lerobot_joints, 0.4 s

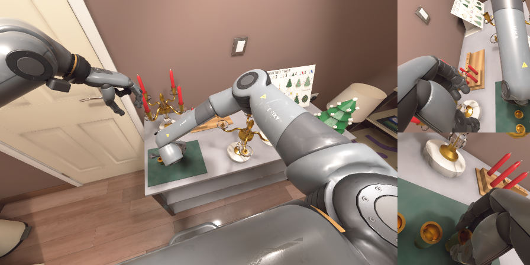R joints 88 27 -109 92 -130 70 -56, 507 -17 58, 2 0 -100, 92 -39 2, 21, tips 17 27 124, 25 63 125, 6 64 125, -13 41 58. L joints 64 75 -40 125 100 -67 4, 509 102 410, 2 -1 -100, -48 88 -1, 39, tips 17 -19 124, 26 -75 125, 6 -75 125, -13 -40 67. Torso joints 714. Base. Head -16 50. Camera 125 -21 684, 62 -18 -77, -27 -96 0
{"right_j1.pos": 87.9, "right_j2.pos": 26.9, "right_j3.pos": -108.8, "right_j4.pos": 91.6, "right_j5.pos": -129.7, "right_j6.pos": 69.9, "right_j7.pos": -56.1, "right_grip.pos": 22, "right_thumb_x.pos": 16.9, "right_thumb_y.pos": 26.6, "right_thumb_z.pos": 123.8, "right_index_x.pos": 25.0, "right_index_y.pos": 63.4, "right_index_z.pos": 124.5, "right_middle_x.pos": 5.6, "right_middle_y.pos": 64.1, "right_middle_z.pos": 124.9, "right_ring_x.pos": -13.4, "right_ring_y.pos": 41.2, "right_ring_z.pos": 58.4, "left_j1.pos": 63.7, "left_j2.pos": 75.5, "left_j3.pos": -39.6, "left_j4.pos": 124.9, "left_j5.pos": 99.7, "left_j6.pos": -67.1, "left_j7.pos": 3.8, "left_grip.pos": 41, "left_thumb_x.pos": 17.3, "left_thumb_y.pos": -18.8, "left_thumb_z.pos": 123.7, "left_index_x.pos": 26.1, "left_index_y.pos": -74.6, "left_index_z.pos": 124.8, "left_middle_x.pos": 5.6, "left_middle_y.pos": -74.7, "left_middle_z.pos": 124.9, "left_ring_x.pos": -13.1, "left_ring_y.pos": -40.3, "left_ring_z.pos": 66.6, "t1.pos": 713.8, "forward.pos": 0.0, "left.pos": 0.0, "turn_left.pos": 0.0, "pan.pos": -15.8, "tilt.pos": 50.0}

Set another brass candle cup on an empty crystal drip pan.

{"right_j1.pos": 91.3, "right_j2.pos": 32.8, "right_j3.pos": -105.9, "right_j4.pos": 97.6, "right_j5.pos": -122.5, "right_j6.pos": 77.7, "right_j7.pos": -50.6, "right_grip.pos": 6, "right_thumb_x.pos": 18.0, "right_thumb_y.pos": 44.6, "right_thumb_z.pos": 118.7, "right_index_x.pos": 24.0, "right_index_y.pos": 55.9, "right_index_z.pos": 122.5, "right_middle_x.pos": 5.6, "right_middle_y.pos": 53.6, "right_middle_z.pos": 120.9, "right_ring_x.pos": -13.3, "right_ring_y.pos": 42.0, "right_ring_z.pos": 57.2, "left_j1.pos": 63.8, "left_j2.pos": 75.4, "left_j3.pos": -39.6, "left_j4.pos": 124.8, "left_j5.pos": 99.6, "left_j6.pos": -67.1, "left_j7.pos": 3.8, "left_grip.pos": 41, "left_thumb_x.pos": 17.3, "left_thumb_y.pos": -18.9, "left_thumb_z.pos": 123.7, "left_index_x.pos": 26.2, "left_index_y.pos": -74.7, "left_index_z.pos": 124.7, "left_middle_x.pos": 5.6, "left_middle_y.pos": -74.8, "left_middle_z.pos": 124.9, "left_ring_x.pos": -13.2, "left_ring_y.pos": -40.5, "left_ring_z.pos": 66.6, "t1.pos": 713.8, "forward.pos": 0.0, "left.pos": 0.0, "turn_left.pos": 0.0, "pan.pos": -15.9, "tilt.pos": 50.0}
